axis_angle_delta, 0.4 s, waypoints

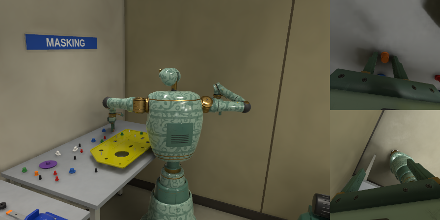R 284 -428 242, -1 0 -100, -98 -18 1, 110. L 553 433 22, -1 -1 -100, -99 17 1, 38. Base. Camera -1643 418 794, 95 -20 -26, -20 -98 3

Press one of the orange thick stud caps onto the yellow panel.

right position: 0.0 0.0 0.0; rotation: 0.58 0.03 0.81 0.1
left position: 0.0 0.0 0.2; gripper: 0.0
base: 0.0 0.0 0.0
